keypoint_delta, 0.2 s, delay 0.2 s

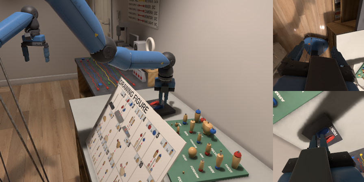R 148 479 953, 2 99 16, -100 1 7, 14. L -506 316 1070, 0 100 0, 100 0 -1, 94. Base. Camera 1325, 1 41 91, 100 -3 0

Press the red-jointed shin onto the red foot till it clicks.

R536478453496502471497502459 L500500500 B500500500
